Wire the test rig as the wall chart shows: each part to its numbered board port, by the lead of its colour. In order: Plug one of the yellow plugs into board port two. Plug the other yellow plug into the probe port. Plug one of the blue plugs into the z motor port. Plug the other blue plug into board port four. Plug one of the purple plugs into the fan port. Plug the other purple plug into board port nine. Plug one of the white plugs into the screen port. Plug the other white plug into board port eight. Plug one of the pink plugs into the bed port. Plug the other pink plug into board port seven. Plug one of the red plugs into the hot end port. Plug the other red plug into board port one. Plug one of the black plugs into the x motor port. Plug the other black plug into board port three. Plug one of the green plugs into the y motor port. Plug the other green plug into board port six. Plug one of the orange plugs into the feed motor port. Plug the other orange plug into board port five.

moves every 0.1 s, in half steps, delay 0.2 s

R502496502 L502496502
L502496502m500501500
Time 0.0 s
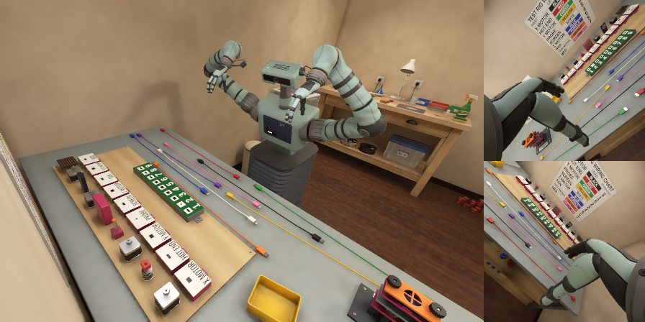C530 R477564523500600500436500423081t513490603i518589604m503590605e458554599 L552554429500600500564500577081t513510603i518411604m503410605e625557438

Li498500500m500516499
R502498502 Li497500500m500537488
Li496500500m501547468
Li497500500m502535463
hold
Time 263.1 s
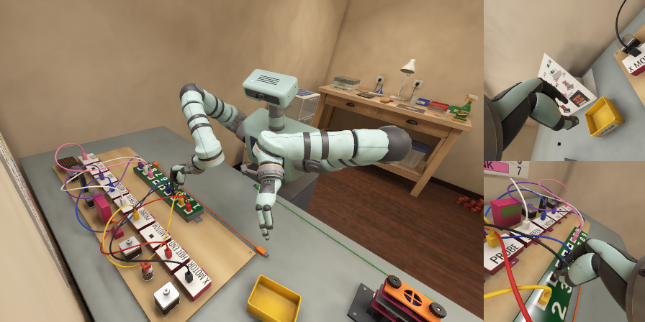C530 R457623397479595476425500566000t514531603i514546604m505537561e460557456 L528594338526590465527528592018t512482605i513439606m505463562e598547372

R498516498
R498506498t502521490i504479489m500500497
R498500500t501520491i503480490
R500500500t501517493i503481492m500500497
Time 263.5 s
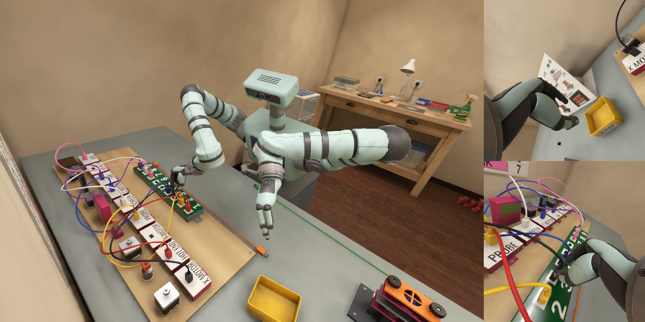C530 R457623397479595476425500566000t514532603i514546604m505537558e460557456 L528595338526590466527527592018t512482605i513439606m505463562e597547372

Rt502515494i503483493
Rt501513495i502485494m500500498
Rt501510497i502488495m500500498
R500500502t501506499i502493498
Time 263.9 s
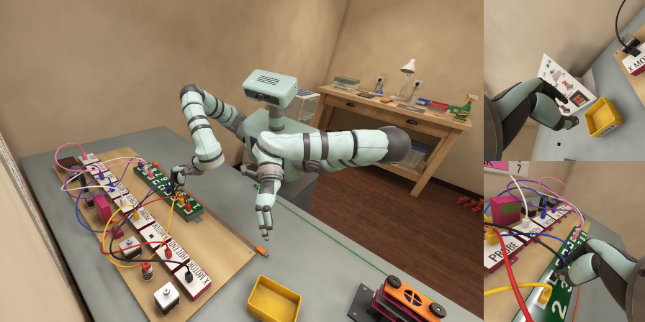C530 R457622397479595477425500566000t513532603i514546605m505537555e460556456 L528594338526590466527527592018t512482605i513439606m505463562e598547372

R500498500t501504499i501495498m500501499
R498496500t500503500i500496499m500501500
R498492502t500502500i500496499m500500502
R500490502t501501499i500497499m500499503
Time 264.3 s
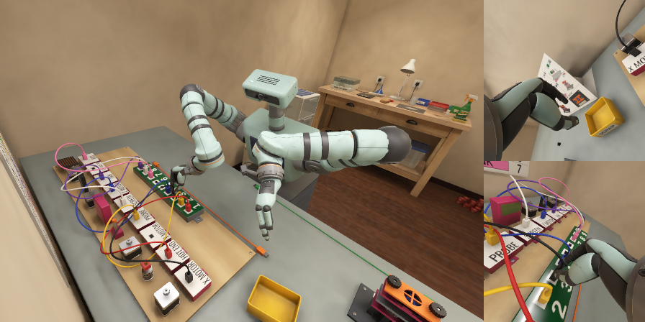C530 R457622397479595477425500566000t512531604i514547605m505538554e460556457 L528594337526590466527527592018t512482605i513439606m505463562e598547372

R500490502t501502499m500499503
R500490502m500500503
Rt500501500i500498500m500500503
hold
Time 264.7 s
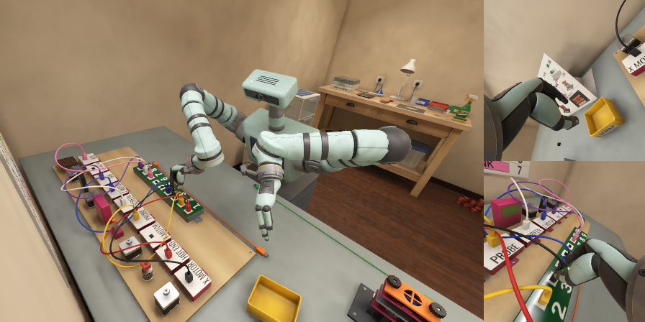C530 R457621397479595477425500566000t513531604i514546605m505537557e460555457 L528594337526590466527527592018t512482605i513439606m505463562e598547372

Rm500500502
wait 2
Rm500500501
R502500504
hold
R500500502
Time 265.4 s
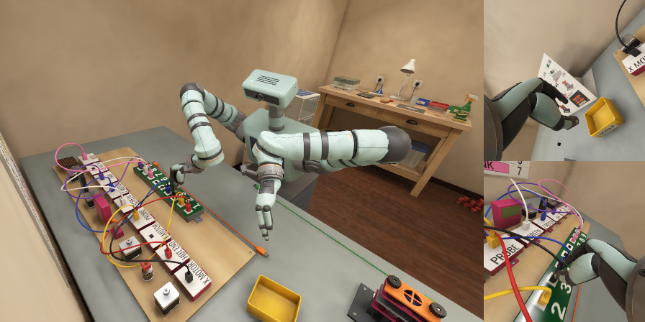C530 R457620397479595477425500566000t512531604i514546606m505537560e460555457 L528594337526590466527527592018t512482605i513439606m505463562e598547372

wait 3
Rt500497500i500503500m500500501
Rt500492500i499509500
Rt500488501i499513500m500500502
Rt500490500i499511500
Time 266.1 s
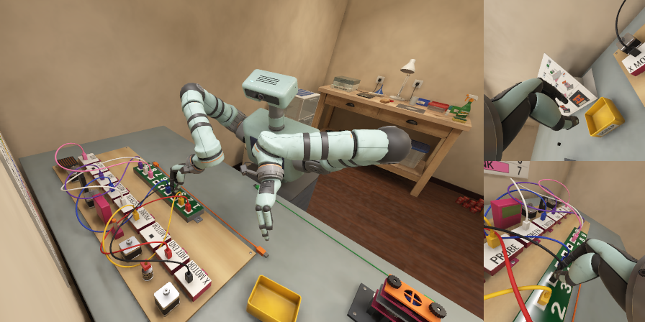C530 R457621397479595477425500566000t513530604i514547606m505537561e460555457 L528594337526590466527527592018t512482605i513439606m505463562e598547372

Rt500494500
hold
hold
hold
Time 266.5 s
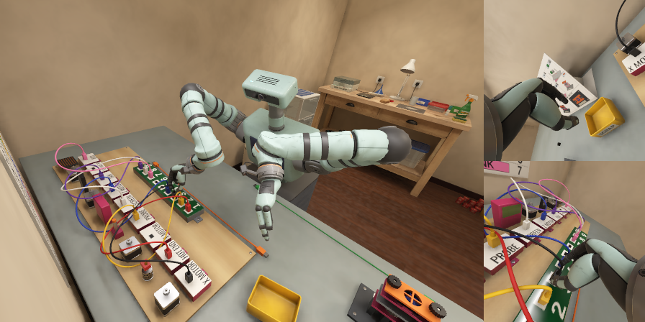C530 R457621397479595477425500566017t513519604i513560606m505537563e460555457 L528594337526590466527527592018t512482605i513439606m505463562e598547372

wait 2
R502494506
R505490508
R515476517e495494510
R520464527e499482516
R516460533506494500500e505472520
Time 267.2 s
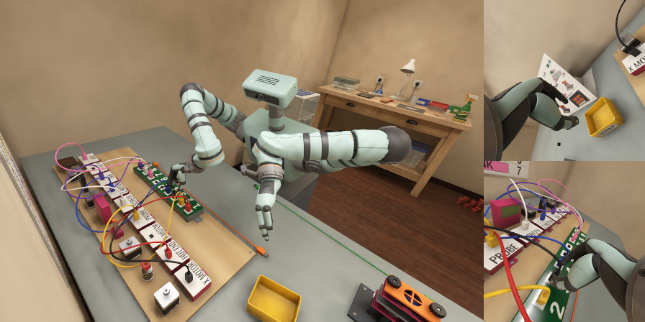C530 R458620398479595477425500566017t513519604i512560606m505537563e460554458 L528594337526590466527527592018t512482605i513439606m505463562e598547372

R506460536512486501500
R486468533522476501500
R466476532532466500500
R456478531534460500500
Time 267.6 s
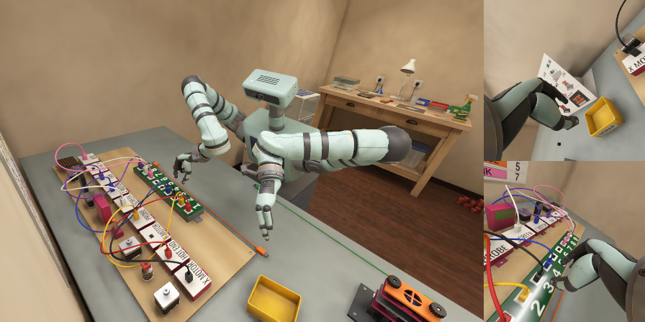C530 R460611405480596481420495560017t513519604i512560606m505537563e461547464 L528594338526590466527527592018t512482605i513439606m505463562e598547372

R456478531534460502500
R456478531536460502500
R456480531536458502500
R456480531536458502500e480498531
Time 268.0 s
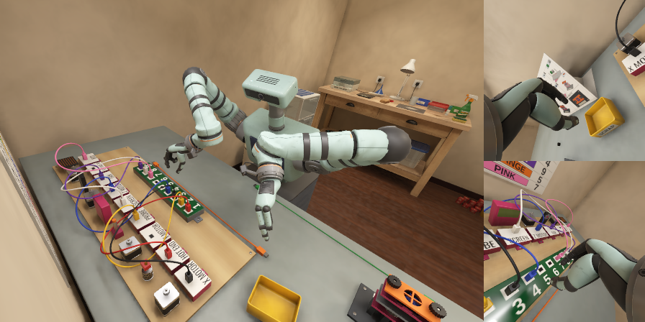C530 R450607412482598501406482530017t513519604i512560606m505537563e460541472 L528594337526590466527527592018t512482605i513439606m505463562e598547372

R456480531536460502500e474504532
R456482531536460502500e472506534
R456480531536458502500e478502537
R458480531536458502500e477504539
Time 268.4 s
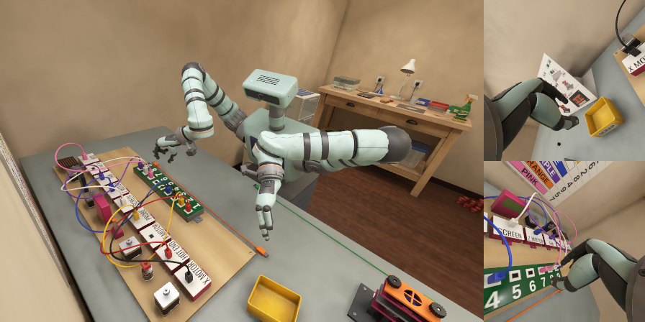C530 R440603419476595522403477494017t513519604i512560606m505537563e455541480 L528594337526590466527527592018t512482605i513439606m505463562e598547372

R460480531534460502500e473510540
R458480531534460502500
R458482533536460502500
R458482533536460502500
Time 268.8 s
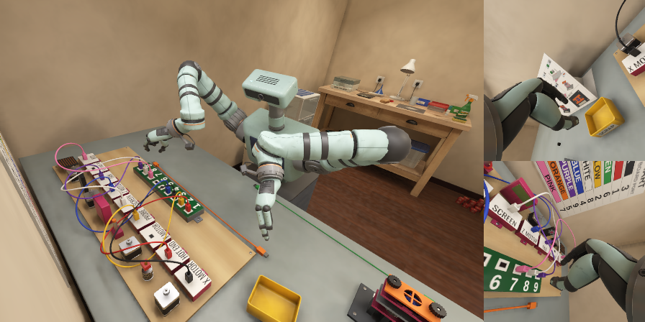C530 R430599425465586537411482458017t513519604i512560606m505537563e450541491 L528594338526590466527527592018t512482605i513439606m505463562e598547372

R460482531534460502500e481512543
R468486526528468502500e476518536
R479490519520478501500e482516523
R489492509510488501500
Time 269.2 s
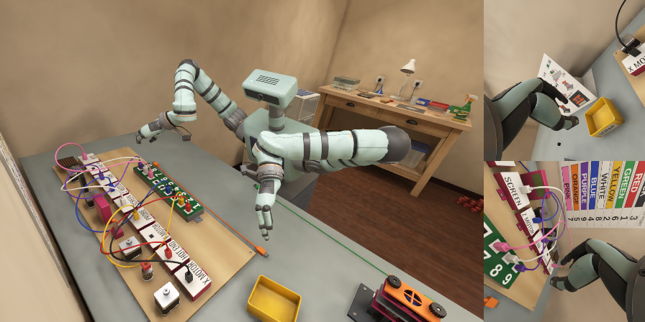C530 R420596432451574545429496430017t513519604i512560606m505537563e446543501 L528594338526590466527527592018t512482605i513439606m505463562e598547372

R498496504
hold
hold
R502496502
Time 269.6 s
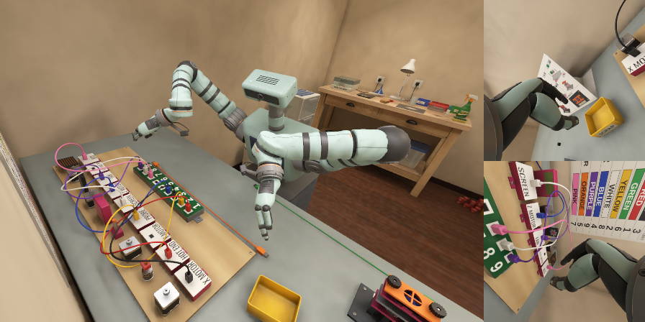C530 R417595434447571546435500424017t513519604i512560606m505537563e445543503 L528594338526590466527527592018t512482605i513439606m505463562e598547372

hold
R502496502
hold
R502496502
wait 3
B497503500
B491509500
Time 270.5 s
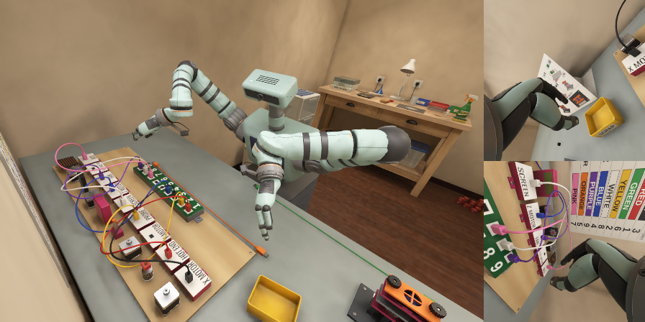C530 R417594434447571546434500425017t513519604i512560606m505537563e446543503 L528594338526590466527527592018t512482605i513439606m505463562e598547372

B484515500
R512490501 B477521500
B471527500
B467532501
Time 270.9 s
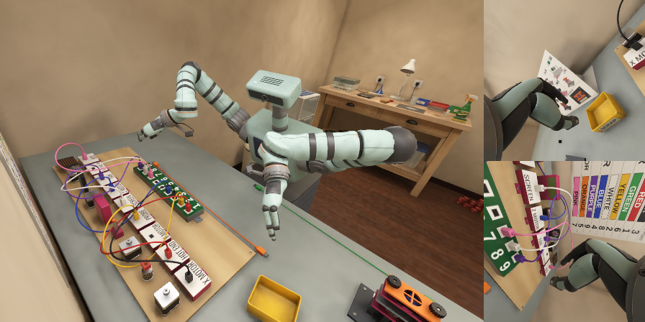C530 R426595435447571546434500425017t513519604i512560606m505537563e455543504 L536594339526590466527527592018t512482605i513439606m505463562e607547373

B462536501
B458539500
B455542500
B453544501
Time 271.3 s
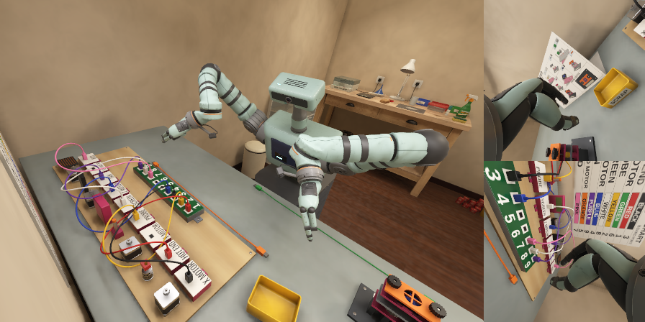C530 R449595436447571546434500424017t513519604i512560606m505537563e477543506 L559595340526590466527527592018t512482605i513439606m505463562e630547375

B451546501
B450547501
B450546501
B452545500
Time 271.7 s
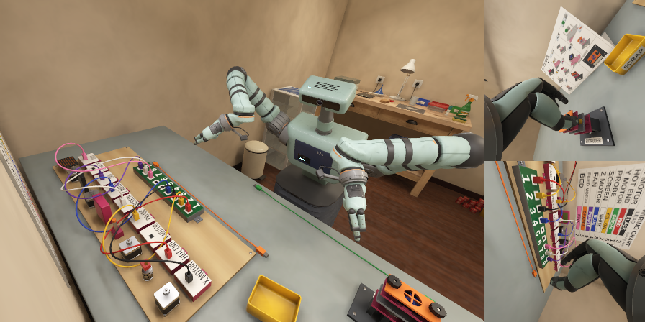C530 R479594439447571546435500424017t513519604i512560606m505537563e507543508 L590594343526590466527527592018t512482605i513439606m505463562e659547378

B455543500
B458540501
B461536501
B466532500
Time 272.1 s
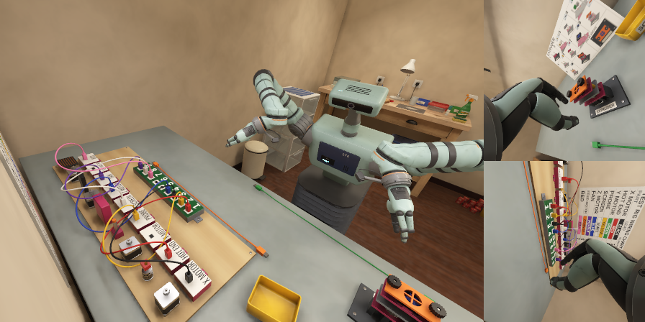C530 R507594441446571546435500424017t513519604i512560606m505537563e535543511 L618594346526590466526527592018t512482605i513439606m505463562e687547381

B471527500
B477522500
B483516500
B490510500
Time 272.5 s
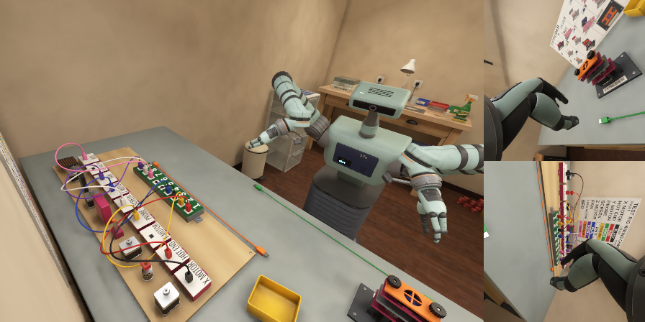C530 R526594443446571546435500424017t513519604i512560606m505537563e553543512 L637594348526590466526527592018t512482605i513439606m505463562e705547383

hold
hold
hold
hold
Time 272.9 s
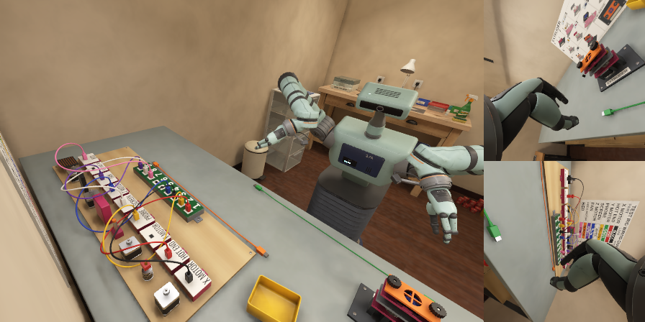C530 R529595443446571546435500424017t513519604i512560606m505537563e556543512 L640595348526590466527527592018t512482605i513439606m505463562e709547383

hold
hold
hold
hold
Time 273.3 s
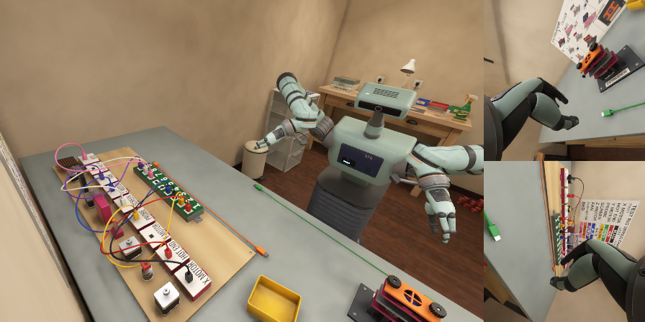C530 R529594443446571546435500424017t513519604i512560606m505537563e556543513 L640594348526590466527527592018t512482605i513439606m505463562e709547383

R504522494t500498500i500502500 L500516494499508490500t501502500i500498500
R513548485498502502500t500493500i500508500 L501538484499516480500t501507500i500493500
R518576473498504502500t500490500i500510500 L502560472500524470500t500509500i500491500
R522598465498506502500 L502576464499532462500
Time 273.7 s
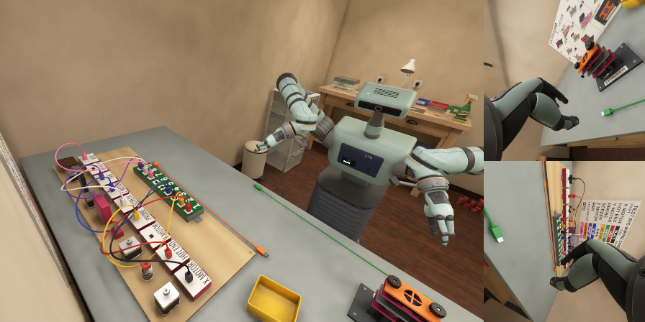C530 R530600441446571546434499425020t512516604i513562606m505537563e556544509 L640599346531588464534525591022t513484605i513437606m505463562e708549382

R522604463498506502500 L503584462499536458500
R522598469498504502500 L502584464499534458500
R517576479 L502580468498526468500
R511550489498500500500 L502572474499518480500
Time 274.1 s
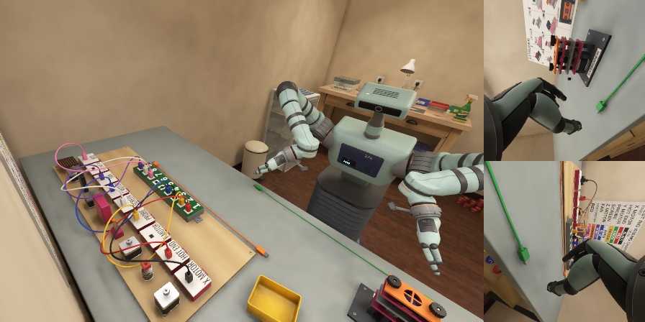C530 R535622434447570548431497428032t512509604i512570606m505537563e555552492 L640617337547576454561510578032t513491605i513430606m505463562e703554377

R504524496 L503550484501510490500
R502506502 L503530492
L502512498
hold
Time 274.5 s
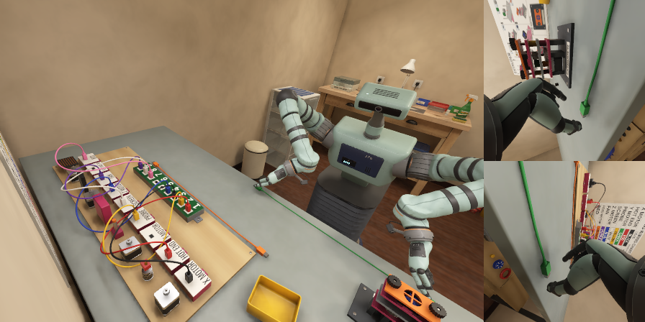C530 R536630432447570547431497428032t512509604i512570606m505537563e555556487 L641629332550571450569503573032t513491605i513430606m505463562e700559374

hold
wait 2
R500510502t500507500i500495500 L504508498498502500500t500494500i500505500
R500522500500498500500t500513500i500489500 L506520494t500488500i500510500
R500524500t500513500i500488500 L506522494t500488500i500511500
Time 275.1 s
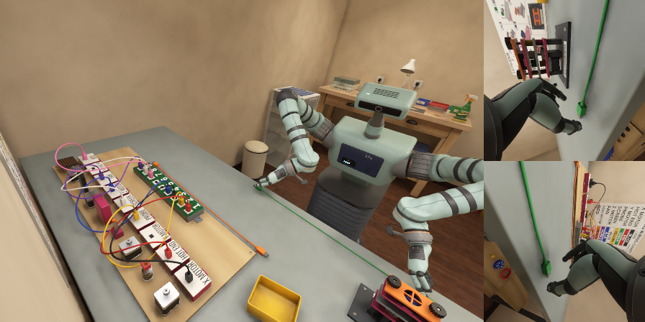C530 R536630432447571547431497428032t512509604i512570606m505537563e554556486 L641630332549571450569504573032t513491605i513430606m505463562e700560374

R502520502t500511500i500487500 L504518496t500489500i500513500
R502512502t500510500i501488500 L502512500t500489500i500513500
R502506502t500506500i500493500 L502504502t500497499i500505499
Ri500495500 L502500502t501491498i502510497m500500498
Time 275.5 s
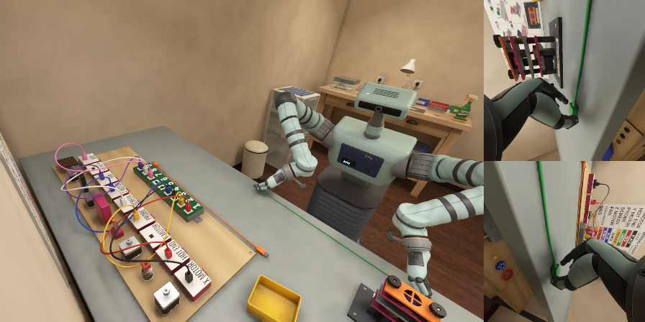C530 R536636432447570547432497427011t513523605i512556606m505537563e554559484 L642636330549570449569504572012t513478605i513444606m505463562e699562373

Rt501502499i501495498 Lt501496499i501506499m500501500
Rt501507497i502489496m500500498 Lt501491498i501510498m500500499
Rt502513495i503484494m500500497 Lt501486496i502515495m500500497
R500494502t502515495 L500494502t502485495i503516494m500500497
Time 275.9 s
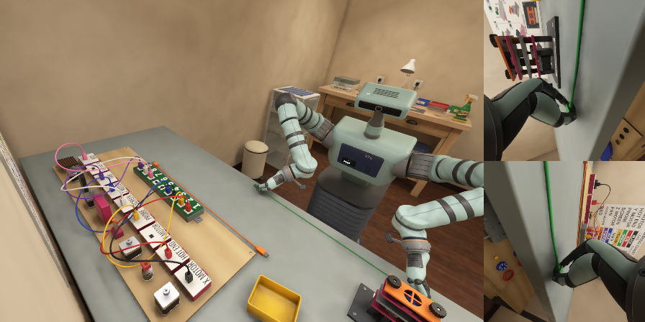C530 R536636432447570547432497427005t512526605i513551606m505537563e554559484 L642636331549571449569504572005t513474605i513449606m505464561e699563373

R502486500m500500497 L500486504t502484495i503516494m500500497
R506470498m500500497e497496508 L498468506m500500497
R508454497498500500500e501488512 L493454510
R508450499490506499500m500500497 L487446515499494510500m500500497
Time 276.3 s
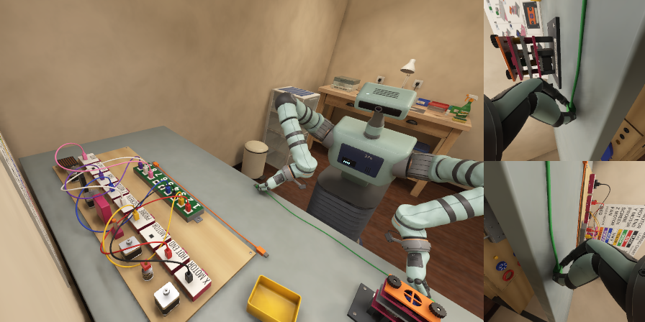C530 R536634431447571547432497427004t512526604i514549605m505537558e554558485 L642633331549571449569504572004t512473604i514450606m505463557e700561373

R506452500480514499500 L483448517499486520500
R504458500468520498500 L475454520500478530500
R504466502460526497500m500500498 L470462526499472540500t503484495m500499498
R504470504458530499500 L468462526499468544500
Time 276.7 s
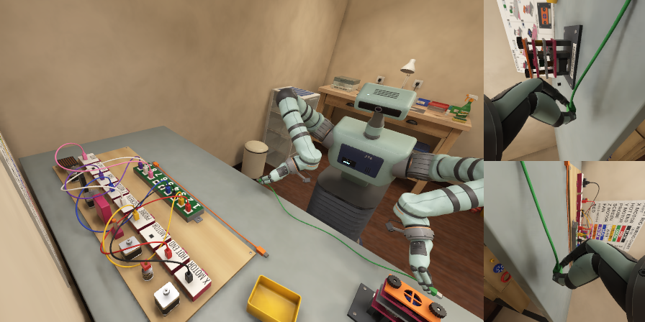C530 R538625430451576542427490433004t512526604i514549605m505537556e554554490 L638624334545575452563511577004t512473605i514450606m505463555e700558375

R504470506456532499500 L468462526499468544500
R506470506456530497500m500501498 L470464528499468544500
R506470506456530497500 L470464528499468544500
R506470506456530499500 L470464528499470544500
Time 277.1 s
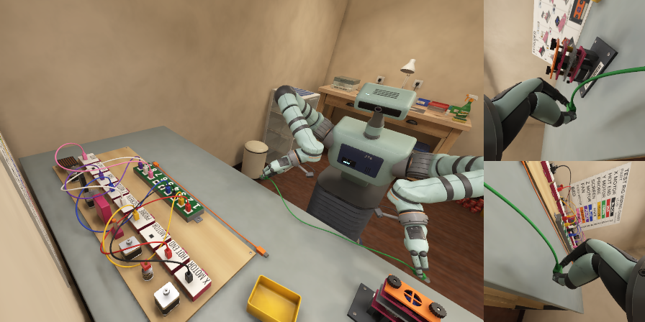C530 R539618430462590522412472461005t512526604i514549605m506537554e553553495 L629616340525589461532530590004t513473605i514450606m505462553e696556376

R506472506458530499500 L470464528499470544500
R506472506458530497500 L470464528499468544500t502485495i501515494
R506472504456530497500e501494508 L470466528499468544500
R506472506456530499500 L470466528499470544500e469488512
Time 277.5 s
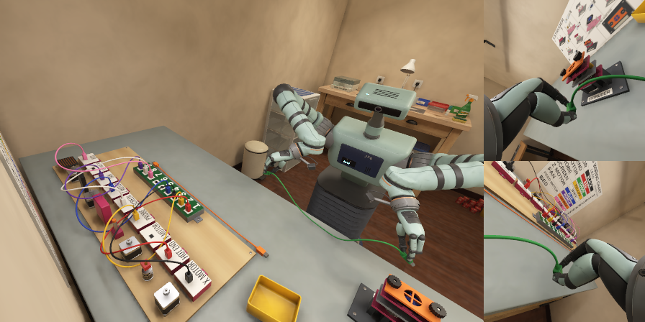C530 R540613431466594499406466493005t512526604i514549605m506538553e552553499 L622609346503593464497536593005t513473605i514450606m505462553e692554378

R508472507458530499500 L470466528499470544500e465486516
R508474507456530497500 L470466528499468544500
R508474505456530497500t503515496e502496504 L470466528499468544500e467492514
R508474505456530497500e506492502 L470466528499470544500e467488518
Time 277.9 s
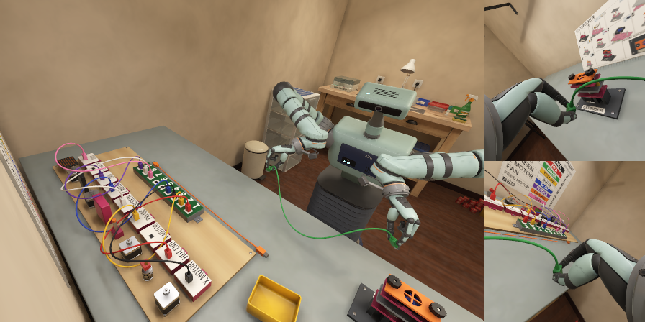C530 R541608431466591478407470522005t512526604i514549605m506538553e551552501 L615603351483591461468532589005t513473605i513450606m505462553e686551381

R508472505456530499500 L470466530499470544500
R508472505458530499500 L470468530499470544500
R508476505460530497500e502496498 L470470528499470542500
R508480503466524498500e504494496 L476476522500476534500
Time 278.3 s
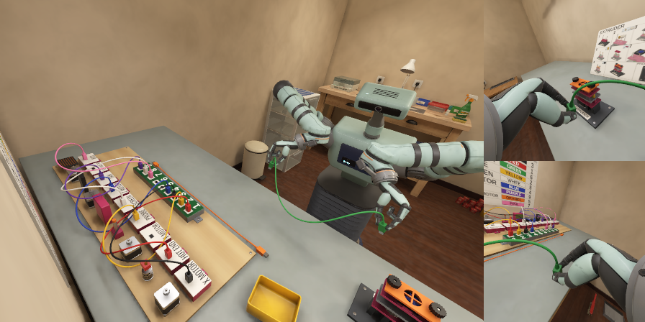C530 R542602431460581457415485551005t513527604i514550605m506538553e552550503 L607595357464581454439517577005t513473605i513450606m505462553e679549384

R506484502476516498500 L485480517500484526500e479494515
R504490502488508499500 L493488510499492514500e487494511
L500494504500498504500e492500503
hold
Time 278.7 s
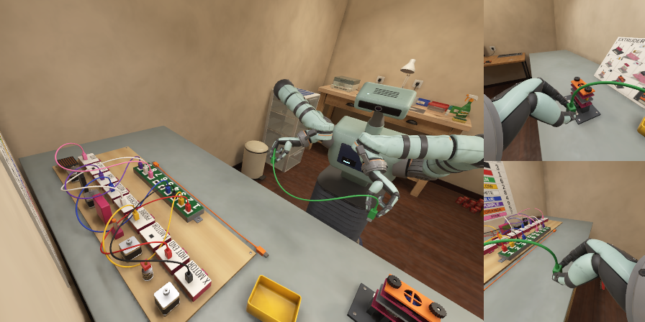C530 R543598431454571447424500565005t513527604i514550605m506538553e553550503 L601591361454571447425501566005t513473605i513450606m505462553e675548387

hold
hold
hold
hold
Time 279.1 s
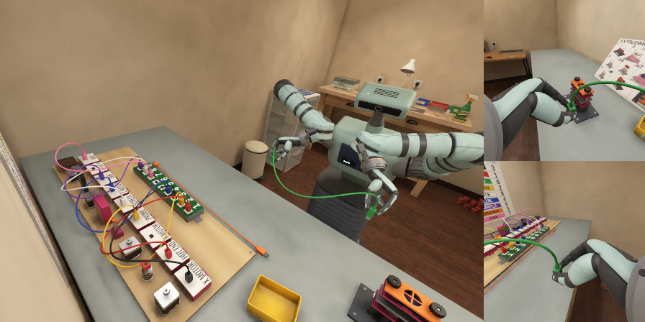C530 R543598431454571447424500566005t513527604i514550605m506538553e553549503 L601591361454571447425500566005t513473605i513450606m505462553e675547387

hold
hold
hold
hold
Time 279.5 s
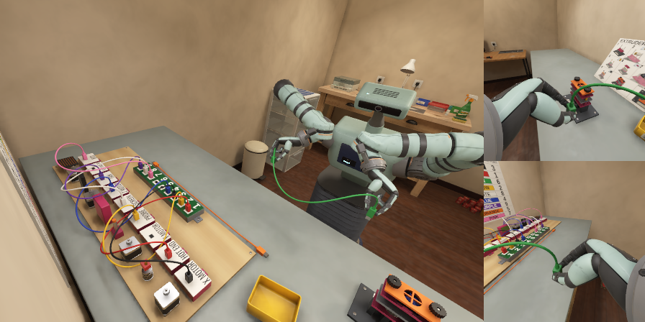C530 R543598431454571447424500566005t513527604i514550605m506538553e553549503 L601591361454571447425500566005t513473605i513450606m505462553e675547387

hold
hold
B503497500
B508491500
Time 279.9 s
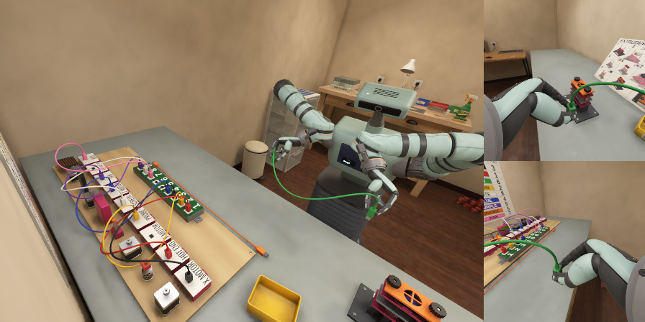C530 R543598431454571447424500566005t513527604i514550605m506538553e553549503 L601591361454571447425500566005t513473605i513450606m505462553e675547387

B513484500
B518478500
B523472500
B528466500
